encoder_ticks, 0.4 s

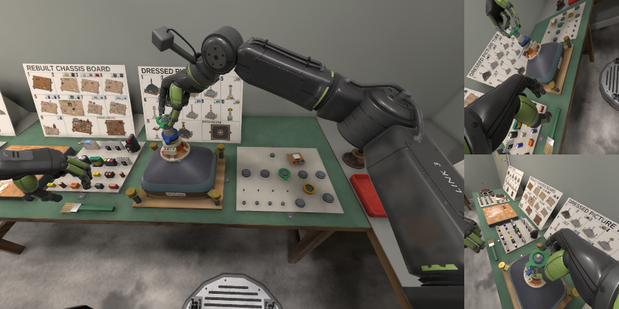R joints 95 7 -77 79 92 -57 46, 470 187 262, -31 41 -86, 79 62 1, 24, tips 15 19 124, 15 72 125, 7 45 62, -11 43 56, -22 42 51. L joints 94 109 -82 123 114 -68 -33, 305 390 169, 1 1 -100, -70 71 0, 41, tips 15 -19 124, 24 -75 125, 7 -75 125, -10 -40 66, -22 -40 59. Torso joints 304. Base. Head 2 47. Camera 101 5 524, 68 2 -73, 3 -100 0
3131,2122,1175,2946,3090,1397,2568,24,15,19,124,15,72,125,7,45,62,-11,43,56,-22,42,51,3113,3285,1117,3451,3346,1273,1676,41,15,-19,124,24,-75,125,7,-75,125,-10,-40,66,-22,-40,59,304,0,0,2048,2068,2583

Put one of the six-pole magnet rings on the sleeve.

3116,2129,1155,2960,3079,1421,2574,9,15,30,122,16,61,123,7,45,62,-11,43,55,-22,42,51,3112,3286,1114,3452,3345,1277,1674,41,15,-19,124,24,-75,125,7,-75,125,-10,-40,66,-22,-40,59,306,0,0,2048,2068,2583
